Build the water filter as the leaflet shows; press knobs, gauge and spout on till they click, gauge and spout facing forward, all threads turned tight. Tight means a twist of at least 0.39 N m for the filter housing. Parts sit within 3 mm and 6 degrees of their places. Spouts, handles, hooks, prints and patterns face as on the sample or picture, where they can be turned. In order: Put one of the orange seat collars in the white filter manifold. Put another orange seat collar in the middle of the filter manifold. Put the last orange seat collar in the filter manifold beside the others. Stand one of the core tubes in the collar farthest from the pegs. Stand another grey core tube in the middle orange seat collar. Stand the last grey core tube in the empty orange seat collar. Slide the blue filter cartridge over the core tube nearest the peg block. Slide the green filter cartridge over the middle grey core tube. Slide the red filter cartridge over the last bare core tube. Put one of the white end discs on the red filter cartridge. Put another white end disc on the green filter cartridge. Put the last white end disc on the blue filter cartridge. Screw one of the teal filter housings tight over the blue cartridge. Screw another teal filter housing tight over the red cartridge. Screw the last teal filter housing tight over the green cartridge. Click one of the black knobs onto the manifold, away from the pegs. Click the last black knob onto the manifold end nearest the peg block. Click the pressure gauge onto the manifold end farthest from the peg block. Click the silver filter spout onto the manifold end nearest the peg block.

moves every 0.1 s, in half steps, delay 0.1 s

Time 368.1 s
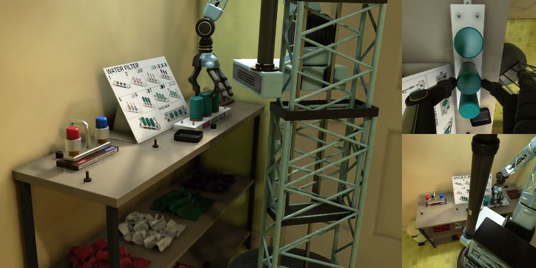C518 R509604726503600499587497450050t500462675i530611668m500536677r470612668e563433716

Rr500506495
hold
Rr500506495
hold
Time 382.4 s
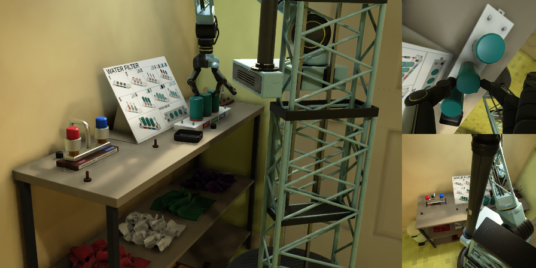C518 R510604727503600500600497492050t500460675i530623659m500534677r470622659e505445654

R498500500500596500500
R500502500500594500500e471534473
R500502500500594500500
R500500500500592500500e474532477
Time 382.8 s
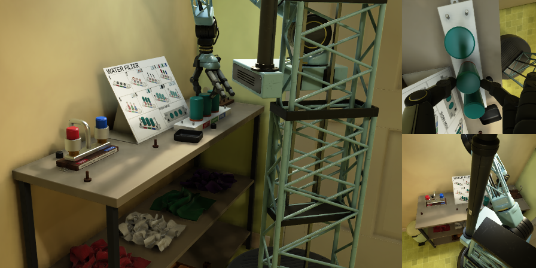C518 R510604727502600499571498429050t500460675i530623659m500534677r470622659e498452647

R500502500500590500500
R500502500500576500500
R502500500500556500500e487520488
R502500500500530500500
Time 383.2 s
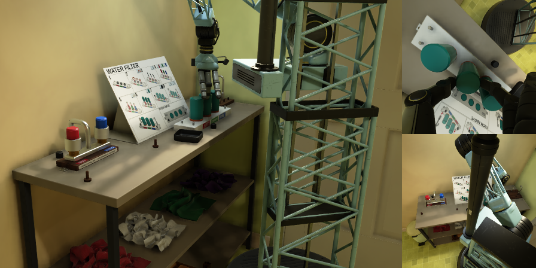C518 R510604727501600498514498401050t500460675i530623659m500534677r470622659e494458643

R502500500500510500500
hold
hold
R502500500500502500500t500509498i500502498m500484496r500501499
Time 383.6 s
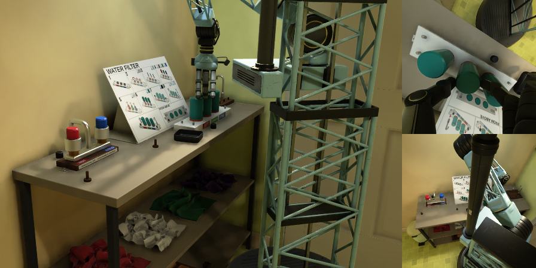C518 R510604727500600498500498400050t500460675i530623659m500534677r470622659e493459642

R502500500500506500500t500501500i500501500m500498500r500501500
R502500500500506500500t500499500m500501500
hold
R502492500500484500500t500499500i500499501r500499501
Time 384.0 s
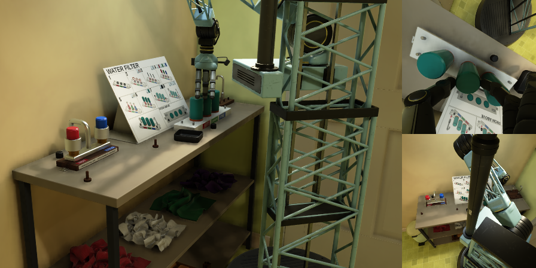C518 R510604727500600498497498400053t500459675i530622659m500535678r470623658e493459642

R500484500500462500500i500501500m500501500
R500482500500438500500t500496500m500504500e519474506
R500486500500418500500t500494500i500501499m500508500r500501499e523470511
R500494500500410500500t500496500r500502498e524470517
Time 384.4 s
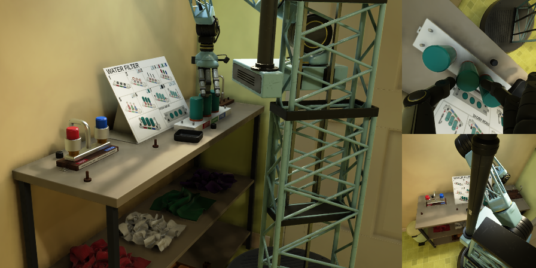C518 R510602727501600498523498403056t500457675i530623658m500537678r470622659e495455642

R500498500500408500500t500499500
R500498500500408500500i500503497r500503497
R498498500500408500500r500504496
R500500500500408500500i500504496e526472523
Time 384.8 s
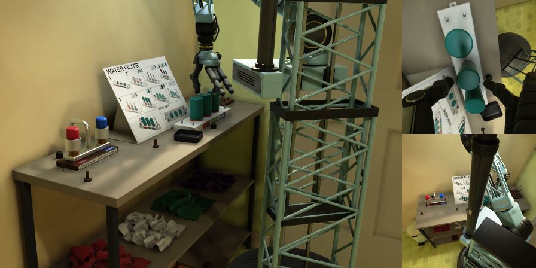C518 R510601727502600499579498439066t500454675i530621660m500543678r470621660e501448647

R500500500500408500500
R500500498500408500500i500505496r500505496
R502498500500406500500i500503497r500503497
R502498500500406500500i500503497
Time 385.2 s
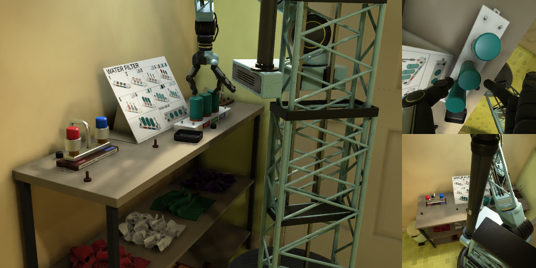C518 R510601727503600500600497495066t500454675i530621660m500544678r470622660e508442653

R500498500500404500500i500501499e536472534
R500500500500404500500
R500500500500402500500
R500498502500400500500
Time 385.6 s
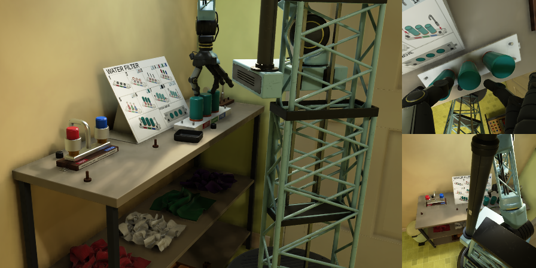C518 R510601727503600502573497569066t500454675i530625657m500544678r470624657e516435661

R500498500500400500500
R502500500500400502500
R502500500500398502500e543482547
R502498500500398500500
